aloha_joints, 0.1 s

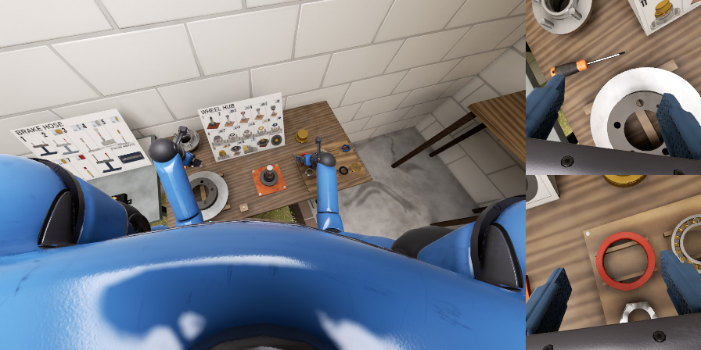R joints 1 2 89 11 -58 161, 567 -192 81, 55 15 -82, 25 -97 -1, 92. L joints 22 -6 132 0 -100 138, 427 352 247, 40 15 -91, -29 -91 -28, 94. Torso joints 803. Base. Camera 89 4 897, 40 3 -92, 8 -100 0
[0.379, -0.105, 2.298, 0.005, -1.753, 2.406, 1.00, 0.023, 0.026, 1.559, 0.187, -1.009, 2.818, 0.98, 0.803, 0.000, 0.000, 0.000]

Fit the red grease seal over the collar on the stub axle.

[0.380, -0.108, 2.301, 0.005, -1.754, 2.405, 1.00, 0.014, 0.089, 1.475, 0.143, -0.968, 2.885, 0.98, 0.803, 0.000, 0.000, 0.000]
